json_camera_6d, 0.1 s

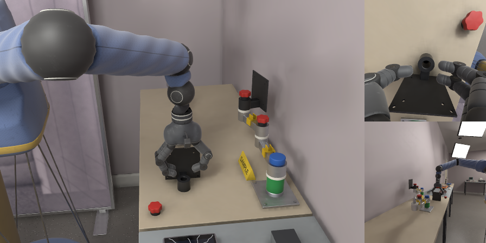R 6 155 1166, 4 90 44, -99 8 -9, 48, tips 0 -36 159, 15 35 160, -15 35 161. Base. Camera 712, -3 -90 -44
{"arm": {"position": [0.006, 0.155, 1.166], "rotation": [0.118, 0.435, -0.893, -0.992, 0.084, -0.091], "gripper": 0.048, "thumb": [0.000, -0.036, 0.159], "index": [0.015, 0.035, 0.160], "middle": [-0.015, 0.035, 0.161]}, "base": [0.000, 0.000, 0.000]}

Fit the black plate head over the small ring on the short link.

{"arm": {"position": [0.007, 0.181, 1.178], "rotation": [0.118, 0.437, -0.892, -0.992, 0.086, -0.089], "gripper": 0.043, "thumb": [0.000, -0.032, 0.159], "index": [0.015, 0.031, 0.160], "middle": [-0.015, 0.031, 0.161]}, "base": [0.000, 0.000, 0.000]}
